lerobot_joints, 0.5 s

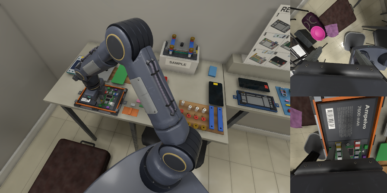R joints -21 49 -11 90 -15 48 -15, 510 -95 32, 0 0 -100, 64 -77 0, 20. L joints 24 -13 5 87 -18 98 -23, 276 406 365, 0 0 -100, 0 -100 0, 110. Torso joints 532. Base. Head -36 56. Camera 30 -41 675, 46 -33 -83, -59 -81 0
{"right_j1.pos": -21.3, "right_j2.pos": 48.7, "right_j3.pos": -11.0, "right_j4.pos": 89.6, "right_j5.pos": -15.1, "right_j6.pos": 48.1, "right_j7.pos": -15.3, "right_grip.pos": 18, "left_j1.pos": 24.3, "left_j2.pos": -13.1, "left_j3.pos": 5.0, "left_j4.pos": 87.4, "left_j5.pos": -17.9, "left_j6.pos": 98.4, "left_j7.pos": -23.1, "left_grip.pos": 100, "t1.pos": 532.3, "forward.pos": 0.0, "left.pos": 0.0, "turn_left.pos": 0.0, "pan.pos": -36.1, "tilt.pos": 55.6}

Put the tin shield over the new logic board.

{"right_j1.pos": -23.9, "right_j2.pos": 43.3, "right_j3.pos": -15.3, "right_j4.pos": 94.0, "right_j5.pos": -12.2, "right_j6.pos": 48.8, "right_j7.pos": -8.7, "right_grip.pos": 26, "left_j1.pos": 24.3, "left_j2.pos": -13.1, "left_j3.pos": 5.0, "left_j4.pos": 87.3, "left_j5.pos": -17.9, "left_j6.pos": 98.5, "left_j7.pos": -23.1, "left_grip.pos": 100, "t1.pos": 531.9, "forward.pos": 0.0, "left.pos": 0.0, "turn_left.pos": 0.0, "pan.pos": -36.1, "tilt.pos": 55.6}
